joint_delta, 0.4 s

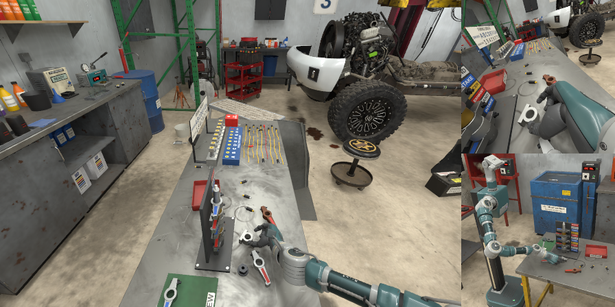R joints 43 45 -79 93 -11 -32 143, 603 -88 846, 37 67 -64, 88 -48 1, 27, tips 15 18 124, 15 76 125, 6 43 74, -10 40 66, -22 39 59. Torso joints 767. Base. Camera 142 -4 1509, 84 0 -55, 0 -100 0

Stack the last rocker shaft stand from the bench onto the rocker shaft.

R479445515449473481509505t500497500i500503500m500500500r500500500l500500499 B500500500
